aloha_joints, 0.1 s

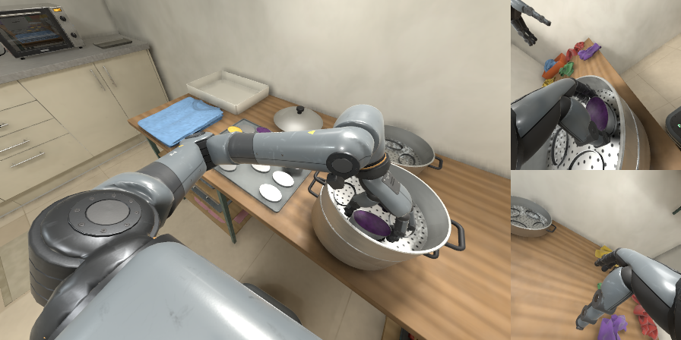R joints 80 138 -63 116 -76 71 -152, 400 -442 309, 1 0 -100, 90 -43 1, 96, tips 17 -13 122, 29 106 123, 6 107 125, -18 107 121. L joints 58 35 -48 127 79 -75 -2, 387 -103 136, 0 -4 -100, 8 100 -4, 69, tips 16 -7 124, 28 -96 125, 6 -90 124, -14 -43 57. Torso joints 570. Base. Camera 118 38 501, 57 32 -76, 49 -87 0
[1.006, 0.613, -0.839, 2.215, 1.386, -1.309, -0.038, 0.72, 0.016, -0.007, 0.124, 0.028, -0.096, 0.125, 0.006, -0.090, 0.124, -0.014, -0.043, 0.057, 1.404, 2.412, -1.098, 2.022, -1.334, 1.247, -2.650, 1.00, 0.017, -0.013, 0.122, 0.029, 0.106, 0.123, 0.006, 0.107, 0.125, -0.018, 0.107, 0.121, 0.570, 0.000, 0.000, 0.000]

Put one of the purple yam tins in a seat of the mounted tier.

[1.006, 0.613, -0.840, 2.214, 1.386, -1.309, -0.039, 0.77, 0.016, -0.004, 0.124, 0.028, -0.098, 0.125, 0.006, -0.093, 0.124, -0.013, -0.042, 0.057, 1.404, 2.412, -1.097, 2.021, -1.334, 1.247, -2.650, 1.00, 0.017, -0.013, 0.122, 0.029, 0.106, 0.124, 0.006, 0.107, 0.125, -0.018, 0.107, 0.121, 0.570, 0.000, 0.000, 0.000]
